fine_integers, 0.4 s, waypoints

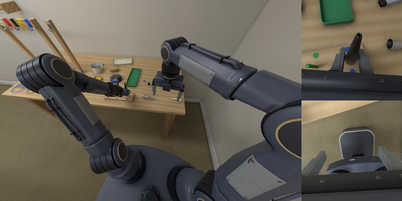R 374 47 291, 0 0 -100, 0 -100 0, 110. L 512 368 73, 66 -6 -74, -9 -100 0, 26. Camera 43 24 674, 58 18 -80, 30 -96 0
37412,4661,29068,31399,7,-37,11000,51188,36777,7331,29005,-1376,11094,2581

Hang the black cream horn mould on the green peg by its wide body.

37440,4669,29032,31407,5,-21,11000,51253,36786,10512,29086,-1373,11013,0
